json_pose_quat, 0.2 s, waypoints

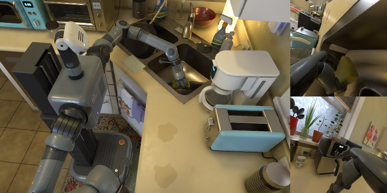R 457 -491 1124, 59 -6 -81, 64 -58 50, 96, tips 17 -13 122, 29 106 123, 6 107 125, -18 107 121. L 558 304 855, 41 11 -90, -21 98 2, 48, tips 16 -11 123, 26 -77 125, 6 -75 125, -14 -67 121. Camera 413 -571 1824, -6 61 -79, 99 11 0
{"right": {"position": [0.457, -0.491, 1.124], "rotation": [0.165, 0.850, 0.425, 0.263], "gripper": 0.096, "thumb": [0.017, -0.013, 0.122], "index": [0.029, 0.106, 0.123], "middle": [0.006, 0.107, 0.125], "ring": [-0.018, 0.107, 0.121]}, "left": {"position": [0.558, 0.304, 0.855], "rotation": [0.217, -0.101, 0.970, 0.034], "gripper": 0.048, "thumb": [0.016, -0.011, 0.123], "index": [0.026, -0.077, 0.125], "middle": [0.006, -0.075, 0.125], "ring": [-0.014, -0.067, 0.121]}}

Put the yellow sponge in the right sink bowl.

{"right": {"position": [0.457, -0.491, 1.123]}, "left": {"position": [0.560, 0.305, 0.814], "rotation": [0.195, -0.096, 0.975, 0.055], "gripper": 0.033, "thumb": [0.017, -0.018, 0.123], "index": [0.026, -0.072, 0.125], "middle": [0.006, -0.072, 0.124], "ring": [-0.015, -0.068, 0.121]}}
